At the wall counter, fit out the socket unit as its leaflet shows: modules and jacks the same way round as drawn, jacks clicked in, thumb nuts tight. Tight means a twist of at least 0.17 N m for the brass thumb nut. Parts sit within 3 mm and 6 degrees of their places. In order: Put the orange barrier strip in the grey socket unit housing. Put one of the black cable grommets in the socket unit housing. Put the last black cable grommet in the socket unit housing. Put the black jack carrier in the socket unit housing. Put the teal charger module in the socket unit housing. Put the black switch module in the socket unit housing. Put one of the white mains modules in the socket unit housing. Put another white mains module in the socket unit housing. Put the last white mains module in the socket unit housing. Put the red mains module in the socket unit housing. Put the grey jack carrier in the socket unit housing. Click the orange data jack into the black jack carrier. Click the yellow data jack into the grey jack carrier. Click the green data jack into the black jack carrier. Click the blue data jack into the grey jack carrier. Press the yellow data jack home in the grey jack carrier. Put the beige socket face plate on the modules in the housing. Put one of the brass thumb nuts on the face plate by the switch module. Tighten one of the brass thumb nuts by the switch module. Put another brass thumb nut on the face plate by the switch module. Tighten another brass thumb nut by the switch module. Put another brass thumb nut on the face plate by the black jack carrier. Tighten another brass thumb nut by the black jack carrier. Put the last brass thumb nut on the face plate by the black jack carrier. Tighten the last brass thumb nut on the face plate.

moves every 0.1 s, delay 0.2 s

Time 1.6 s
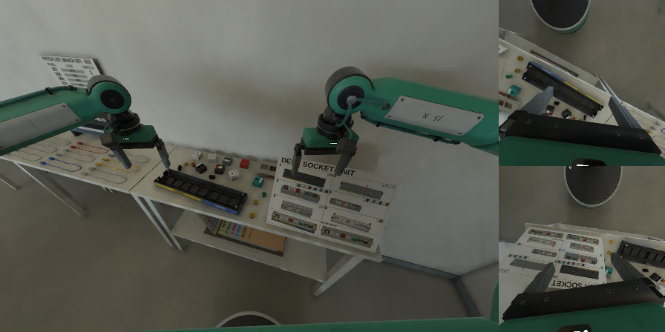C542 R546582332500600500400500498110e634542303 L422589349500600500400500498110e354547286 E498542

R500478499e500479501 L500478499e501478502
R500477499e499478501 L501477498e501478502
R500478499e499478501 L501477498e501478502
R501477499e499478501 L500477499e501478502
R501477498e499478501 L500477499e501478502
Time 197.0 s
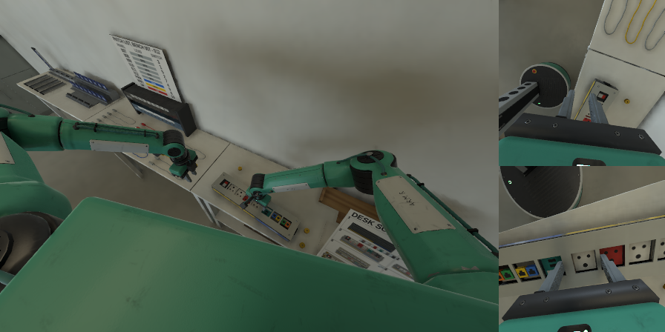C556 R511704330500600501419499559071e585596309 L438660345500600500537500593029e362560313 E514555

hold
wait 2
R501500499500500500510
R501500499500500500508
hold
hold
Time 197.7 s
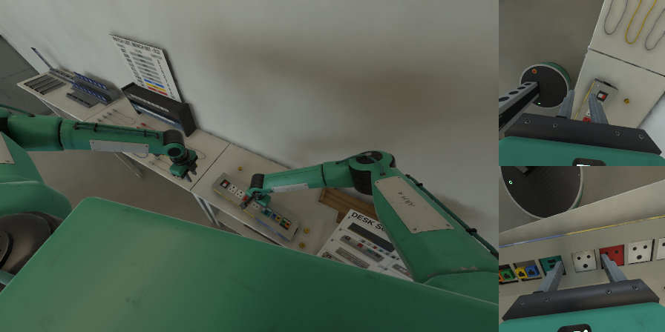C556 R510704330500600500419500559079e584596309 L438660345500600500537500593029e362560313 E514555

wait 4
R500491499 L505502503500496500511
R502479498500501500500 L511506508500492500500
R511465497500504500500 L520513517500485500500
R523457494500507500500e529469503 L529519525500478500500
R537457490500512500500 L536523531500472500500
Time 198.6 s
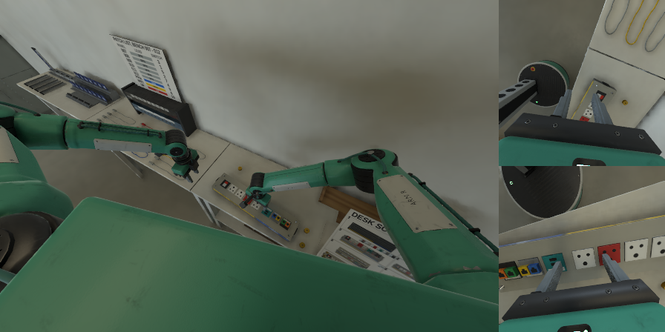C556 R511701330500600500419500559079e586594310 L440661347500600500532500595040e365561316 E514555

R549462487500517500500 L538525534500470501500
R555465485499519500500 L538526535501470501500e545521532
R556465484499519500500 L539526534501469500500e546521528
R555465484500519500500 L538526534501469499500e547524524
R555465485500519500500 L537526535501469500500e548526520
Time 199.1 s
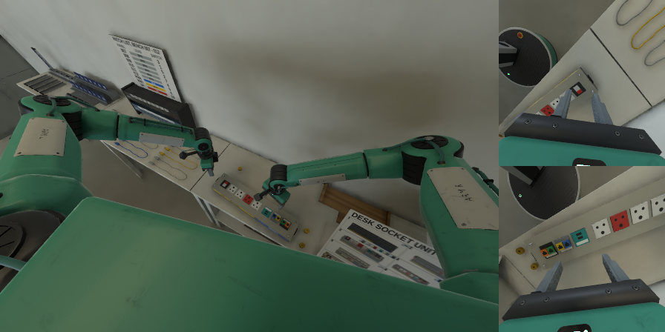C556 R530680325500600501435499576079e609579305 L457674364499600499484501599040e384570332 E514555

R554465485499519500500 L537525535501470500500e550526517
R555465485499519500500 L538526534501470500500e553527514
R556465485499519499500 L536526533501471500500e553528510
R556465485500520499500 L531526529501474500500e550528505
R555465484500519500500 L520525520501483500500e539524500
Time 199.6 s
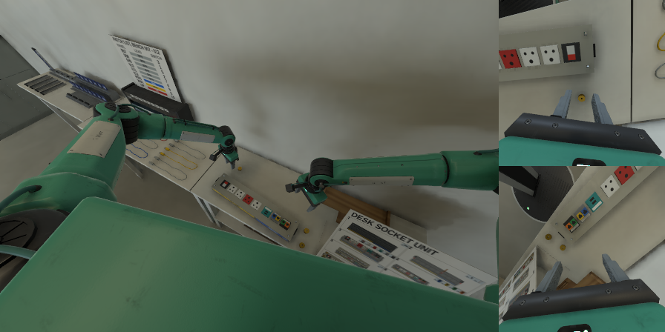C556 R562660317499600500468499595079e641562281 L479690384500600499429500571040e415586343 E514555

R554465484500519500500 L510524510501491500500e528521497
R553465485499519499500 L502517504e516515497
R552465486499519499500 L499510500501499499500e509509498
R545470488499516500500 L498504500
R537476490499513500500
